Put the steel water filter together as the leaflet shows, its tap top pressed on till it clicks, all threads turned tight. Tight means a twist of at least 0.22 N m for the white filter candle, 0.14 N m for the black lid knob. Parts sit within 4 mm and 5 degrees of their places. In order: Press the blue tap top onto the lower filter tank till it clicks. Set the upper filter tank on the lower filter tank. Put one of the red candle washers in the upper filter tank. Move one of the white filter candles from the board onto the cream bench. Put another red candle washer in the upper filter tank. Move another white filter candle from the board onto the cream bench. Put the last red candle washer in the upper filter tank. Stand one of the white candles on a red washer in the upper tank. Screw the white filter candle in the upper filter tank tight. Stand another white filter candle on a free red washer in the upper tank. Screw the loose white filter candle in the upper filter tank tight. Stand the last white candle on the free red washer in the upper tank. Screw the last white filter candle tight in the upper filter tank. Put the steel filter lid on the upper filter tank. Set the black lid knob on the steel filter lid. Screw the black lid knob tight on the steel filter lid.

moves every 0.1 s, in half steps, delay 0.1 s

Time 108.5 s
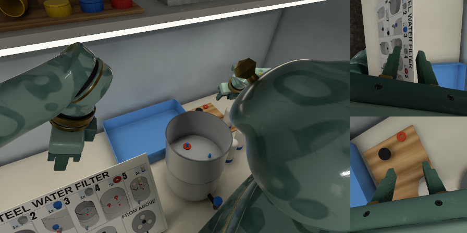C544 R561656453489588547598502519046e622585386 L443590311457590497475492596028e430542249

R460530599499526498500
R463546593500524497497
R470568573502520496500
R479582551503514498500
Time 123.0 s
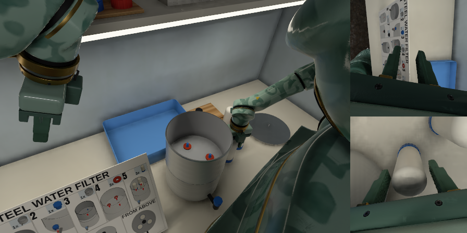C544 R565677387500600500597500524067e619574384 L443568311458591497475492596028e434519247

R502498499500500500460
R500498500500500500460
R500498500500500500490
R500498500500500500490
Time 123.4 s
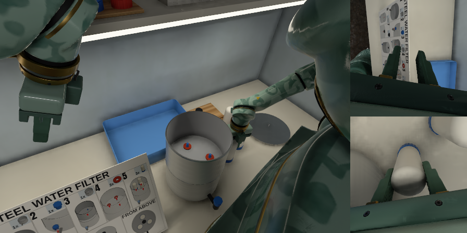C544 R565677387500600500597500524047e620574384 L443568311458590497475492596028e434519247

R500498500500500500490
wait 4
R500470497
R500438497
R500408500
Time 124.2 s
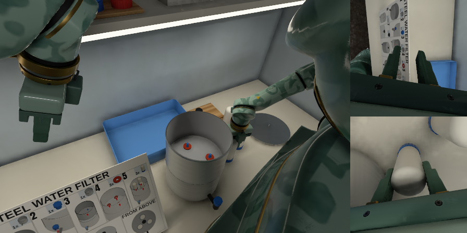C544 R565672387500600500597500524047e623572383 L443568311458591497475492596028e434519247

R500388500
R500378500
R500378500
R502378499
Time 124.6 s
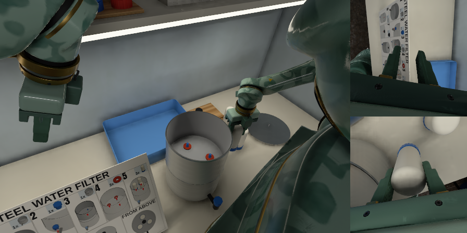C544 R565649387500600500597500524047e632565378 L443568311458591497475492596028e434519247

R500378500
R500378500
R496378498502498499500
R480382493502494499500
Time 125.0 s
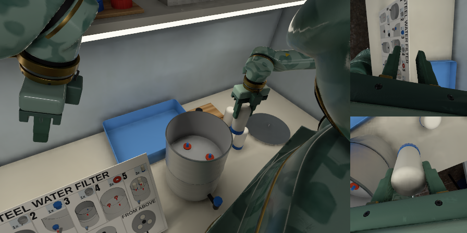C544 R565622387500600500597500524047e636561375 L443568311458590497475492596028e434519247

R460390487499490498500e461464527 Le501500502
R431410479499484498500e432452542
R407436473500478500500e408448547
R392468467500474500500
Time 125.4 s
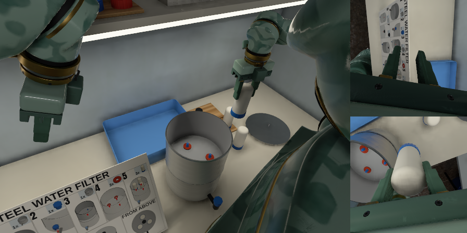C544 R554601384500600500594500533047e623552383 L443568311457590497475492596028e434519247

R388494465500474500500
R392526467500474500500
R404556470500476503500
R432584477500484503500
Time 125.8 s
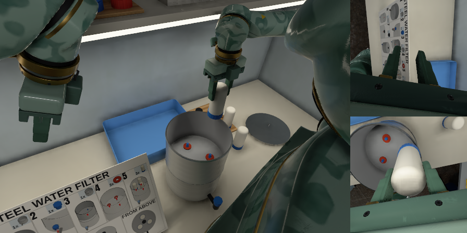C544 R531603377501600500586499551047e599549390 L443568311458590497475492596028e434519247

R459596486500490503500
R482586493
R495564496
R499534498
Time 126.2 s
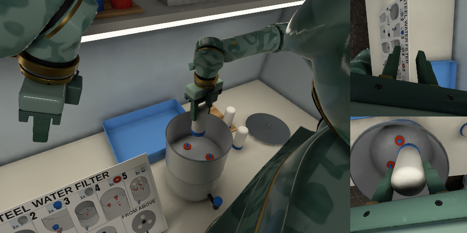C544 R523621374500600500583500556047e592558392 L443568311458590497475492596028e434520247

hold
R502500499
hold
R497502500
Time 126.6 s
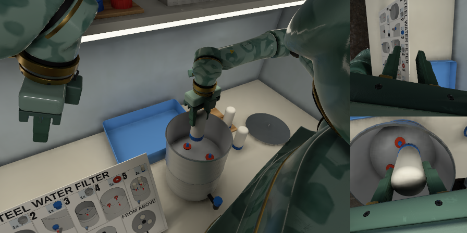C544 R523624374500600500583500556047e592559392 L443568311458591497475492596028e434520247

R481516502
R464532502
R464542502
R476544501
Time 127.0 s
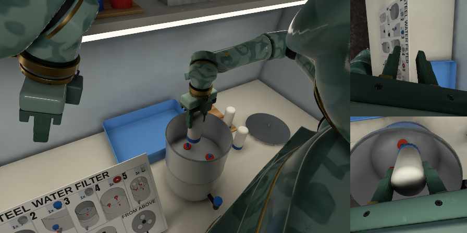C544 R518629375500600500583500556047e586562392 L443568311458590497475492596028e434520247

R489536498
R499524498
R502518499
R500516500
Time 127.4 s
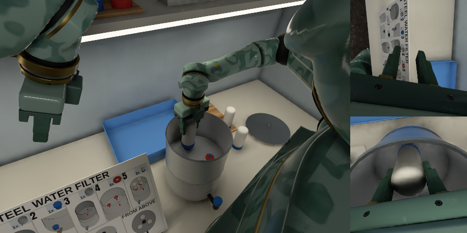C544 R516637375500600500583500556047e584566392 L443568311458590497475492596028e434520247

R500510500
hold
hold
R502498499
hold
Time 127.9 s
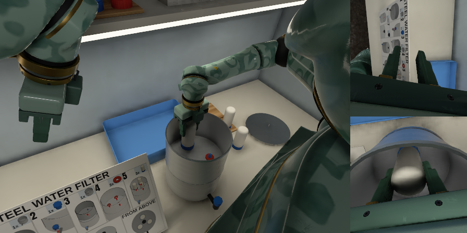C544 R516638375500600500583500556047e584566392 L443568311458591497475492596028e434520247

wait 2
R502500499500516500506
R500500497500538500500
R500502497500566500500
R500502497500590500500
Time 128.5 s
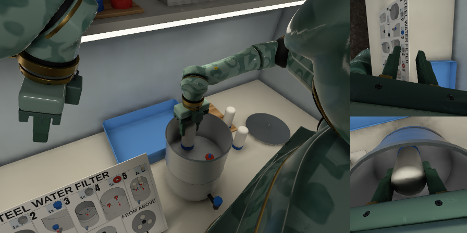C544 R516638375500600500592500539047e584568392 L443568311458591497475492596028e434520247

R500504497500602500500
R500504497500606500500
R500506497500606500500
R500506497499604498500
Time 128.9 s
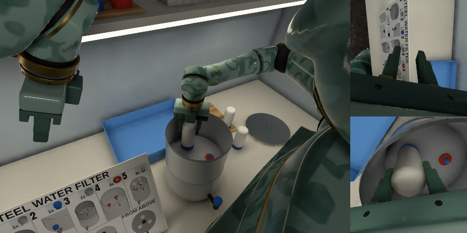C544 R516638375500600500594500466048e585573391 L443568311458590497475492596028e434520247

R500508497499604498500
R499508496500606500500
R499508496498606501500
R499510496498598501500e501524494
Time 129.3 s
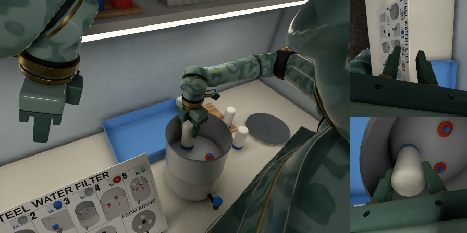C544 R516639375500600501533500406048e586578390 L443568311458590497475492596028e434520247

R499510496498562501500
hold
hold
hold
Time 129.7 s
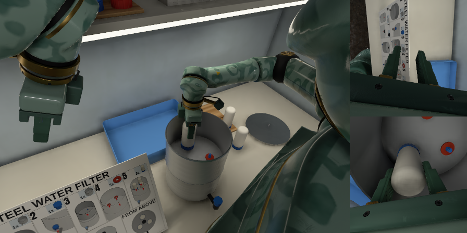C544 R516639375500600500507500400048e586579390 L443568310458590497475492596028e434520247

R500498500500500500500
hold
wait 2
R499500498500500500510
R499500498500500500509
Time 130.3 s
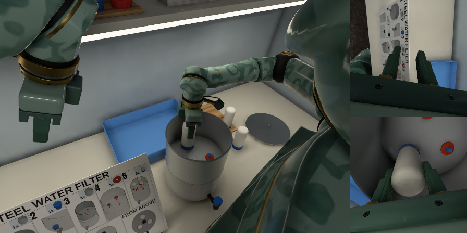C544 R516639375500600500507500400048e586580390 L443568310458590497475492596028e434519247

hold
hold
R502500499500482500500
R502506499500436500500
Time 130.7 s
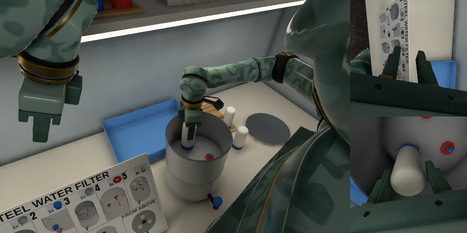C544 R516639375500600500508500400057e586579390 L443568311458591497475492596028e434519247

R500508497500398500500
R500504497500384500500
R500498500500384500500
R503498500500382500500
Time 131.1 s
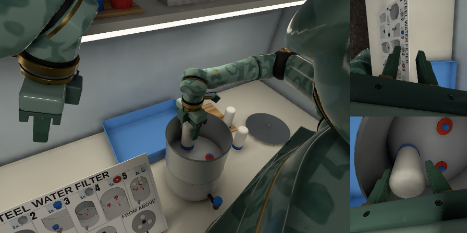C544 R516640375500600500573500431057e585575391 L443568311458591497475492596028e434519247

R502498499500382500500
R500498500500382500500
R500498500500382500500
R502498499500382500500
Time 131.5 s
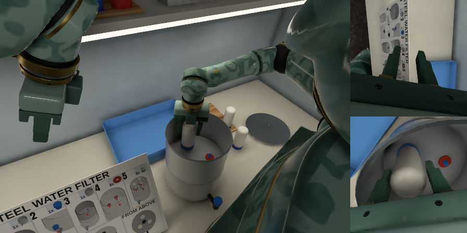C544 R516640375500600500599500512057e584570391 L443568311458590497475492596028e434519247

R502498499500382500500
R500498500500382500500e491470502
R500498500500384500500
R500498500500384500500
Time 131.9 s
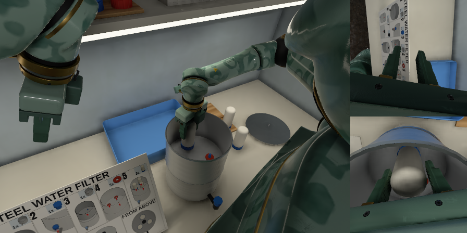C544 R516639375500600500544500590057e583564392 L443568311458591497475492596028e434520247

R502498499500384500500
R503498500500382500500
R502498499500382500500
R500498500500382500500
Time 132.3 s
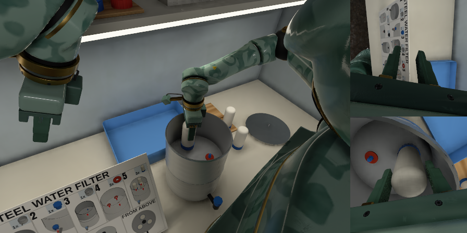C544 R516639375500600500470499595057e582560392 L443568311458590497475492596028e434520247

R500498500499382498500
R500498500499382498500
R502498499500382500500
R502498499500380500500
